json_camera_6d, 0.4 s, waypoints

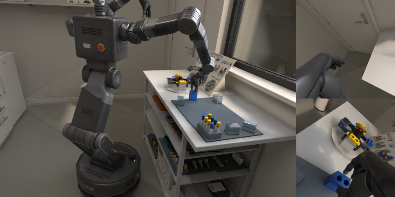R 301 -58 1265, -4 91 41, -20 -41 89, 18, tips 15 23 124, 15 70 126, 7 43 74, -10 41 66, -21 39 59. L -12 -655 1527, -4 91 41, -41 36 -84, 96, tips 15 12 123, 21 -106 124, 4 -106 125, -13 -107 122, -28 -104 102. Base. Camera 1367, 4 -91 -41
{"right": {"position": [0.301, -0.058, 1.265], "rotation": [-0.978, 0.048, -0.202, -0.204, -0.408, 0.890], "gripper": 0.018, "thumb": [0.015, 0.023, 0.124], "index": [0.015, 0.070, 0.126], "middle": [0.007, 0.043, 0.074], "ring": [-0.010, 0.041, 0.066], "little": [-0.021, 0.039, 0.059]}, "left": {"position": [-0.012, -0.655, 1.527], "rotation": [0.913, 0.197, -0.357, -0.406, 0.362, -0.839], "gripper": 0.096, "thumb": [0.015, 0.012, 0.123], "index": [0.021, -0.106, 0.124], "middle": [0.004, -0.106, 0.125], "ring": [-0.013, -0.107, 0.122], "little": [-0.028, -0.104, 0.102]}, "base": [0.000, 0.000, 0.000]}

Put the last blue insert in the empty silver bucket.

{"right": {"position": [0.300, -0.052, 1.266], "rotation": [-0.978, 0.049, -0.201, -0.203, -0.407, 0.890], "gripper": 0.013, "thumb": [0.014, 0.025, 0.124], "index": [0.015, 0.065, 0.125], "middle": [0.007, 0.043, 0.075], "ring": [-0.010, 0.041, 0.065], "little": [-0.022, 0.039, 0.059]}, "left": {"position": [-0.012, -0.655, 1.527], "rotation": [0.913, 0.196, -0.357, -0.406, 0.361, -0.840], "gripper": 0.096, "thumb": [0.015, 0.012, 0.123], "index": [0.021, -0.106, 0.124], "middle": [0.004, -0.106, 0.125], "ring": [-0.013, -0.107, 0.122], "little": [-0.028, -0.104, 0.102]}, "base": [0.000, 0.000, 0.001]}
